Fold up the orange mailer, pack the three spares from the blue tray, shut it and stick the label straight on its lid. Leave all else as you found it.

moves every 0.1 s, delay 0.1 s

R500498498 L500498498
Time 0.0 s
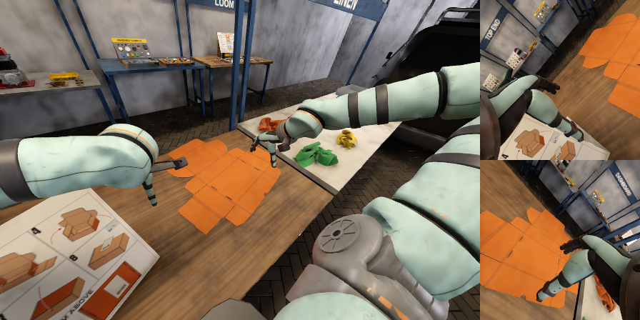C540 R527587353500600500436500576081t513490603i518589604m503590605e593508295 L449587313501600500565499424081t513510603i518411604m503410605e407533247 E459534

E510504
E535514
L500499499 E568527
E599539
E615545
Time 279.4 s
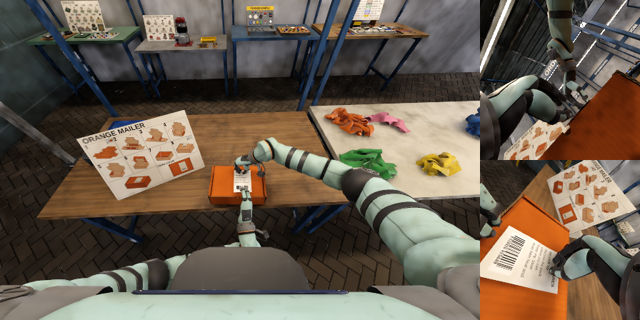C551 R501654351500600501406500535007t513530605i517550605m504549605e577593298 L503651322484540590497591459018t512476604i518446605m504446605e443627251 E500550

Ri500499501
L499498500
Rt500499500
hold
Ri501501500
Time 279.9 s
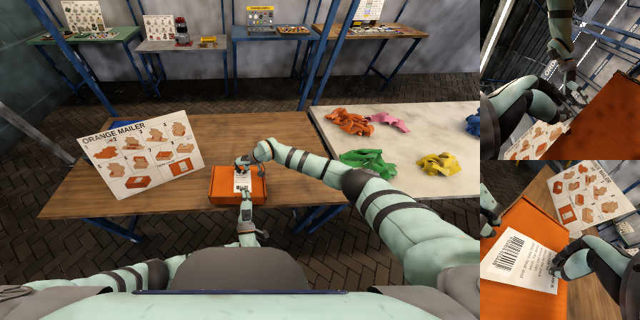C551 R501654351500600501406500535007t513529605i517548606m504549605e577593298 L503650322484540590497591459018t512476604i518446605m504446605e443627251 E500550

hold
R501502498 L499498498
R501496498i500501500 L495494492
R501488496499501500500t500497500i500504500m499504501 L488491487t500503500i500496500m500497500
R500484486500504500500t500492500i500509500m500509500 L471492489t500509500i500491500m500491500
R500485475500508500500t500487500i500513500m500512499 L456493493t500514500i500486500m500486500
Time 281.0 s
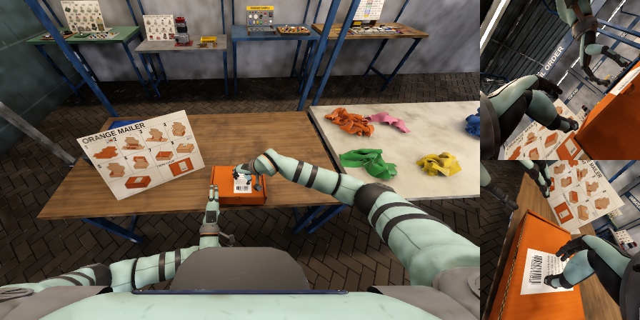C551 R502651337500600500417500555043t513512605i518567606m503567605e585598290 L473645318493546588494588453060t512497605i518424605m504424605e410622248 E500550

R500515497500502500500e493515488 L463489511491514498500
R501508498e496507494 L464489511491514498500
R502506498i500501500e498503497 L464489511490514499500
R501496498i500501500m501501501e499502499 L464489512490514499500
R503483499t500497500i500503500m501504501e501500500 L467490512491513499500
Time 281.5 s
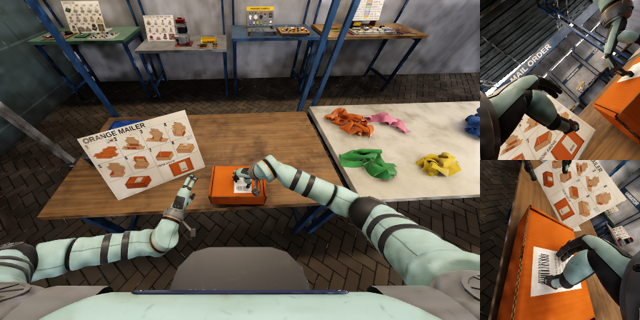C551 R502655337499600500419499558043t513512604i518568605m503567605e583606285 L453640325517562577482579441061t512498604i518424605m504424605e382598256 E500550

R512470501500498500500t500491500i500508500m501509500e511493502 L480493507494508499500
R523467501501497500500t500491500i500508500m500508500e523485503
R534474500502493502500
R542482501502489504500 L502498498
R545487502502488505500
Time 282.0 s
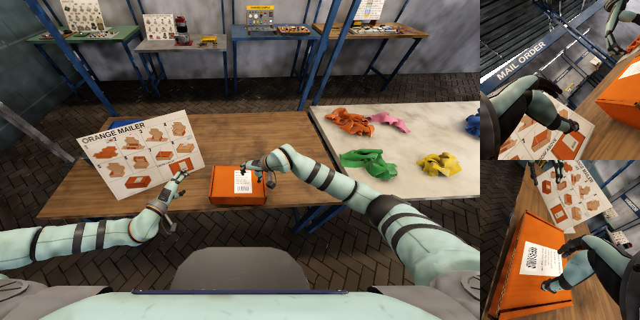C551 R513642337498600502414497551060t512503605i518576605m504576605e593601283 L446638326526567570478575437061t512498604i518424605m504424605e374584257 E500550

R545489503502487505500
R544489503501487505500
R543489503501488505500
R541490503502489505500
R536491502501490505500
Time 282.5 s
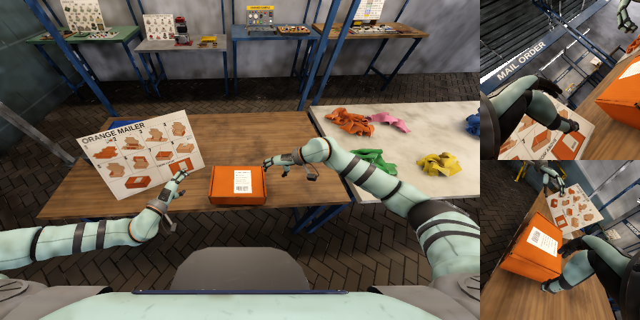C551 R536636338488599504406487530061t513502605i518576605m504576605e609593276 L446638326525567570478575437061t512498604i518424605m504424605e374584257 E500550

R524493501500493503500
R513496500500496501500
R506497500
hold
R499499499500500500500
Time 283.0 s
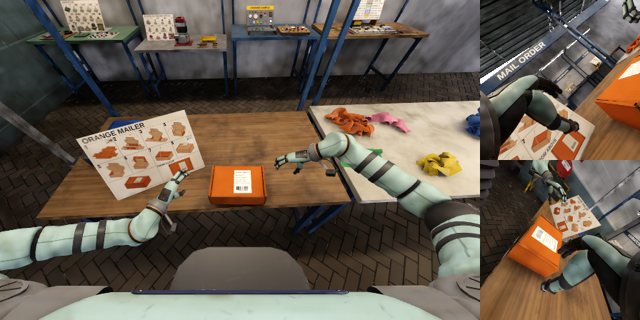C551 R546634339483599503404483521061t513502605i518576605m504576605e613590274 L446638326525567570478575437061t512498604i518424605m504424605e374584257 E500550

hold
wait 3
R500498499
L501499498
hold
L500498499
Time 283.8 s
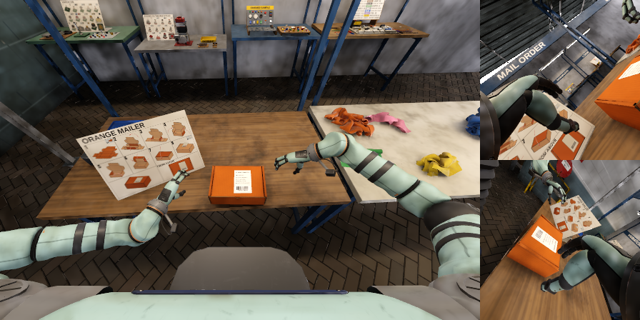C551 R545634339483599503404483521061t513502605i518576605m504576605e613590274 L446638326525567570478575437061t512498604i518424605m504424605e374584257 E500550

hold
hold
hold
hold
hold
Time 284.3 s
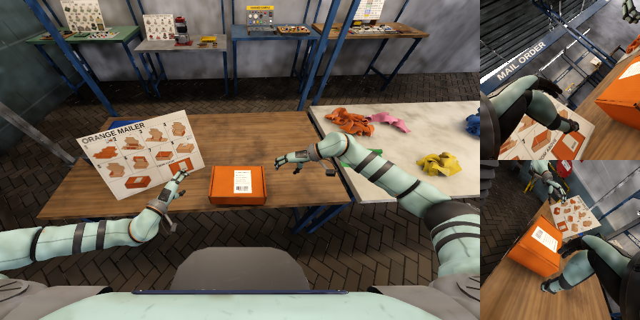C551 R545634339483599503404483521061t513502605i518576605m504576605e613590274 L446638326525567570478575437061t512498604i518424605m504424605e374584257 E500550

hold
hold
hold
hold
hold
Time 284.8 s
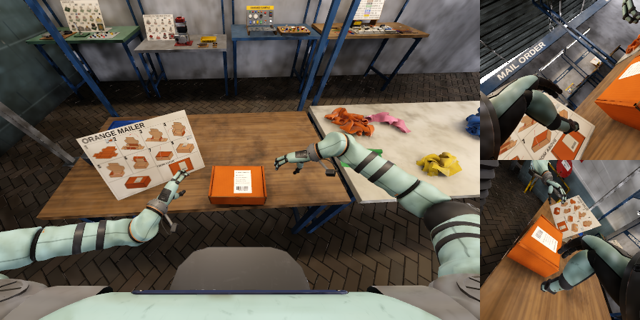C551 R545634339483599503404483521061t513502605i518576605m504576605e613590274 L446638326525567570478575437061t512498604i518424605m504424605e374584257 E500550

done
